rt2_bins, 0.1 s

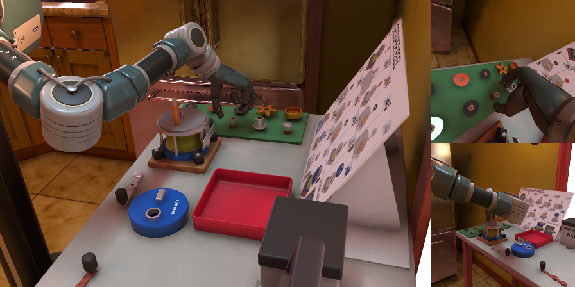R 571 15 57, 1 0 -100, 89 45 1, 46, tips 15 16 124, 24 77 125, 6 77 125, -10 40 66, -22 40 59. Base. Camera 640 -951 554, -10 85 -52, 99 8 -6

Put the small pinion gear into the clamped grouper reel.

0 127 129 125 128 128 128 147 128 132 128 128 125 128 127 124 128 128 128 128 128 128 128 128 128 128
